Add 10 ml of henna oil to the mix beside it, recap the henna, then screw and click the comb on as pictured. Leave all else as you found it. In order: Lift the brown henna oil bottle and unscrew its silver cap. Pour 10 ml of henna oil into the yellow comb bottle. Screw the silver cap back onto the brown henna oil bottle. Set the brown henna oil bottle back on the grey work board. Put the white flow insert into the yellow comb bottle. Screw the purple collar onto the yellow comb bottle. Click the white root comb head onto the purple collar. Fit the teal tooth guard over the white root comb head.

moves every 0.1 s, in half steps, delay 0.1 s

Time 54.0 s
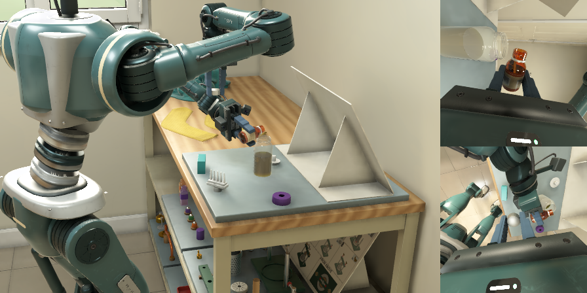C521 R495611634500600500596500529026e529558566 L522638619555522419494405470035e431584676

L500500500498500504500
L500498500495500507500
L500498500494500510500
L500498500494500510500e510490494
L500496500494500510500
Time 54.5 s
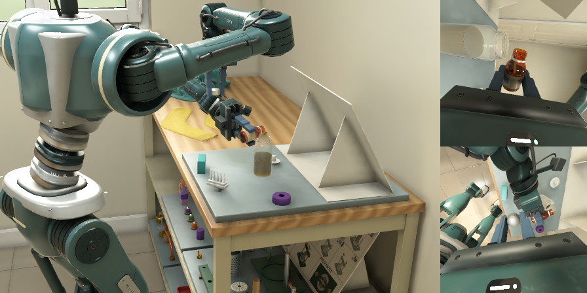C521 R495611634500600500596500529026e529558566 L522638619554522419499404473035e431583675

L500496500493500511500
L500498500493500511500
L500498500493500508500
hold
hold
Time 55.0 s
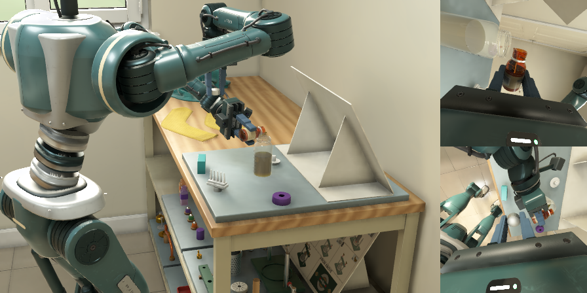C521 R495611634501600500596500529026e528558566 L522637619552522418508403478035e433581674

L500500500504500495500e492510507
L500502500507500489500
L500504500510500485500
L500504500510500485500
L500502500506500490500
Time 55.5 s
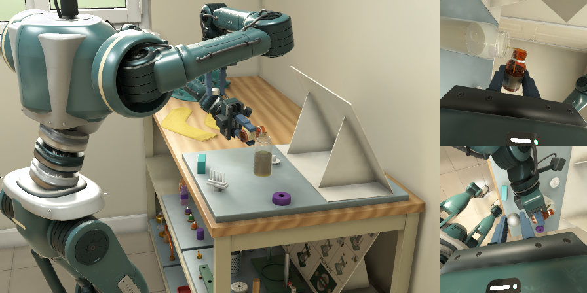C521 R495611634500600500596500529026e528558566 L522638619553523418502403475035e431584675

hold
hold
hold
hold
hold
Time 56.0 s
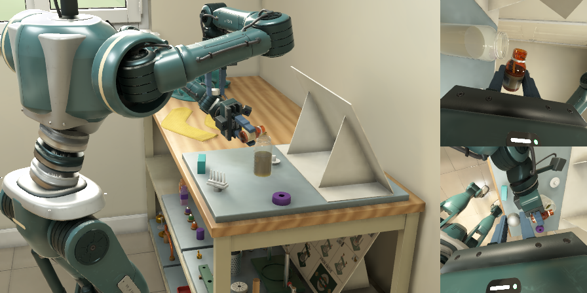C521 R495611634500600500596500529026e528558566 L522638619554522419497404472035e431584676

hold
hold
hold
hold
hold
